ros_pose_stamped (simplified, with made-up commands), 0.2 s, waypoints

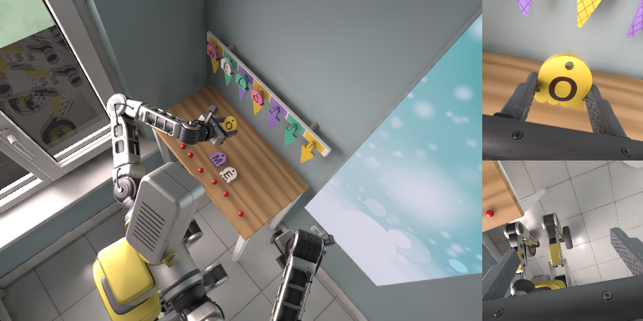R 330 -233 287, 0 0 -100, 0 -100 0, 110. L 459 270 177, 81 10 -58, 10 -99 -4, 57. Base. Camera 98 -226 1178, 29 32 -90, 84 -54 8
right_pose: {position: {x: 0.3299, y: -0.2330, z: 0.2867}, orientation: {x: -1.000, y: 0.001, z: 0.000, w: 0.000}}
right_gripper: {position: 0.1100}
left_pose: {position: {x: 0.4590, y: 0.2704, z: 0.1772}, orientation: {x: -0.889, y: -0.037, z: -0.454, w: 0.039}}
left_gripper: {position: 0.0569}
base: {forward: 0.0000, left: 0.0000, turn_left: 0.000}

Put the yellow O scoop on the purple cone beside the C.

right_pose: {position: {x: 0.3301, y: -0.2330, z: 0.2862}, orientation: {x: -1.000, y: 0.001, z: 0.000, w: 0.000}}
left_pose: {position: {x: 0.5051, y: 0.2048, z: 0.2372}, orientation: {x: -0.769, y: -0.043, z: -0.636, w: 0.043}}
left_gripper: {position: 0.0470}
base: {forward: -0.0006, left: 0.0001, turn_left: 0.000}
